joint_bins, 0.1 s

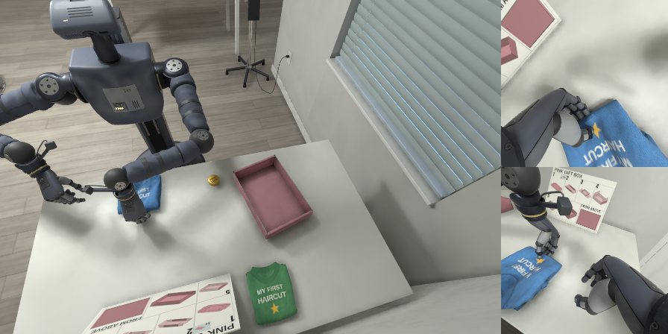R joints 51 78 -52 134 66 -53 62, 445 -204 869, -1 42 -91, 100 9 3, 15, tips 14 26 124, 15 68 125, 7 44 74, -10 40 66, -21 39 59. L joints 77 11 -77 84 65 -94 64, 524 -29 803, -42 4 -91, -90 8 42, 23, tips 15 -27 124, 21 -65 126, 4 -66 125, -12 -66 121, -28 -69 109. Torso joints 554. Base. Camera 955 269 1677, -50 18 -85, 27 96 5

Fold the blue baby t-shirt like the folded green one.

128 128 128 128 128 128 128 41 128 128 128 128 128 128 128 128 128 128 128 128 128 128 128 128 128 128 128 128 128 128 40 128 126 128 128 131 128 128 131 128 128 130 128 129 130 128 128 128 128 128
